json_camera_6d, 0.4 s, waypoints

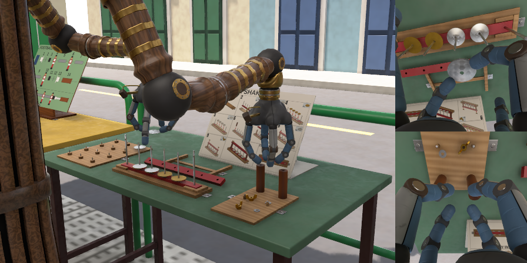R 211 79 1349, 2 97 24, -4 -24 97, 39, tips 0 -30 179, 29 0 179, 0 29 179, -29 0 179. L -148 2 1533, 1 97 25, -99 -2 14, 40, tips 0 32 163, 121 0 174, 0 -28 163, -121 0 174. Base. Camera 520, -2 -97 -24
{"right": {"position": [0.211, 0.079, 1.349], "rotation": [-0.999, 0.030, -0.037, -0.043, -0.240, 0.970], "gripper": 0.039, "thumb": [0.000, -0.030, 0.179], "index": [0.029, 0.000, 0.179], "middle": [0.000, 0.029, 0.179], "ring": [-0.029, 0.000, 0.179]}, "left": {"position": [-0.148, 0.002, 1.533], "rotation": [-0.137, 0.245, -0.960, -0.990, -0.020, 0.137], "gripper": 0.040, "thumb": [0.000, 0.032, 0.163], "index": [0.121, 0.000, 0.174], "middle": [0.000, -0.028, 0.163], "ring": [-0.121, 0.000, 0.174]}, "base": [0.000, 0.000, 0.000]}

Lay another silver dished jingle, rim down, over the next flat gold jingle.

{"right": {"position": [0.211, 0.080, 1.349], "rotation": [-0.999, 0.030, -0.037, -0.043, -0.240, 0.970], "gripper": 0.040, "thumb": [0.000, -0.030, 0.179], "index": [0.030, 0.000, 0.179], "middle": [0.000, 0.030, 0.179], "ring": [-0.030, 0.000, 0.179]}, "left": {"position": [-0.110, 0.033, 1.474], "rotation": [-0.129, 0.242, -0.962, -0.991, -0.008, 0.131], "gripper": 0.026, "thumb": [0.000, 0.030, 0.162], "index": [0.121, 0.000, 0.175], "middle": [0.000, -0.024, 0.160], "ring": [-0.121, 0.000, 0.174]}, "base": [0.000, 0.000, 0.000]}
